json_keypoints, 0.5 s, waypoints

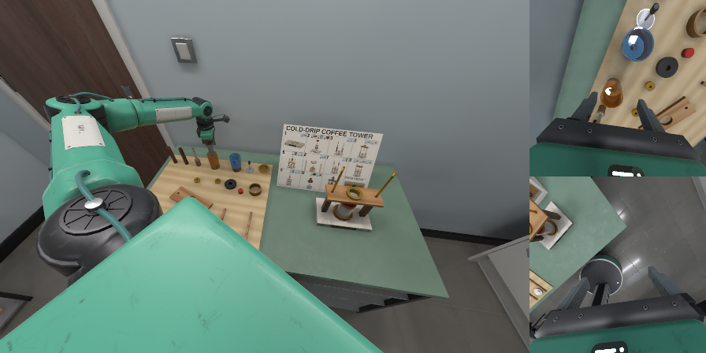R 487 -311 1149, 0 0 -100, 0 -100 0, 110. L 496 672 889, 1 -1 -100, -71 -71 0, 74. Base. Head 38 49. Camera 115 50 1469, 51 41 -76, 62 -78 0
{"right": {"points": [486.8, -310.6, 1268.6, 486.5, -245.5, 1148.6, 486.5, -375.5, 1148.6]}, "left": {"points": [494.7, 672.9, 1008.7, 462.7, 638.7, 888.8, 528.8, 705.0, 888.7]}, "base": [0.0, 0.0, 0.000], "head": [0.668, 0.854]}

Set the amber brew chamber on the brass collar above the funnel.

{"right": {"points": [486.8, -310.6, 1268.6, 486.7, -245.5, 1148.6, 486.6, -375.5, 1148.5]}, "left": {"points": [488.6, 698.0, 1000.0, 456.6, 664.2, 879.9, 522.7, 730.5, 880.1]}, "base": [-0.1, 0.0, 0.000]}
